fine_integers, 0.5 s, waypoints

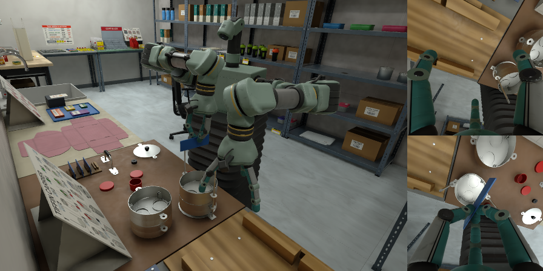R 450 129 1143, 12 -5 -99, -39 -92 0, 0, tips 0 -9 146, 6 5 146, -5 4 146. L 574 337 1110, 0 0 -100, 62 -79 0, 142, tips 0 81 147, 70 -41 147, -71 -41 147. Base. Camera 1037 555 1499, -74 -51 -43, -58 81 4
45014,12867,114258,30494,-6139,1935,0,0,-904,14643,568,459,14585,-547,448,14607,57394,33739,110958,-29679,-10281,-5,14210,0,8132,14719,7029,-4083,14672,-7085,-4079,14708,0,0,0

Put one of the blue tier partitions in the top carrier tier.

44247,16723,101076,30868,-4105,2161,563,0,648,13782,-1220,-650,13286,1060,-652,13404,57418,33721,110926,-29671,-10278,-5,14190,0,8079,14729,7041,-4077,14665,-7081,-4066,14715,-2,-2,-2
